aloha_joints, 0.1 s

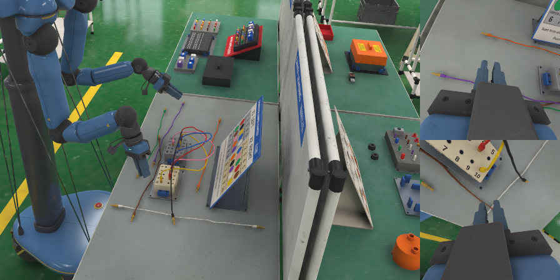R joints 15 -1 124 -4 -104 -68, 452 -334 120, 30 -15 -94, 72 -61 32, 16. L joints 8 -21 128 8 -53 -10, 481 249 128, 82 0 -58, 0 -100 0, 12. Torso joints 686. Base. Camera 776 -1648 1189, -6 83 -56, 99 11 6
[0.147, -0.360, 2.234, 0.146, -0.928, -0.172, 0.13, 0.270, -0.014, 2.168, -0.067, -1.820, -1.181, 0.17, 0.686, 0.000, 0.000, 0.000]

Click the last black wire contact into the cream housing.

[0.147, -0.358, 2.232, 0.146, -0.929, -0.172, 0.13, 0.289, 0.100, 2.038, -0.136, -1.877, -1.350, 0.17, 0.686, 0.000, 0.000, 0.000]
